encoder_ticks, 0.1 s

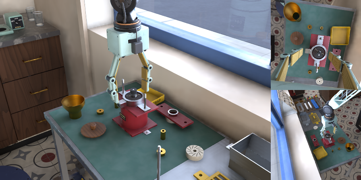R joints 47 40 99 0 40 43, 575 -584 147, 0 -1 -100, 100 1 0, 122. Torso joints 163. Base. Camera 68 -1357 677, 49 72 -49, 82 -57 -2
2581,2508,3176,2043,2500,2536,122,163,0,0,2048

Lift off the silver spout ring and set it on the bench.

2582,2524,3175,2049,2493,2531,122,163,0,0,2048
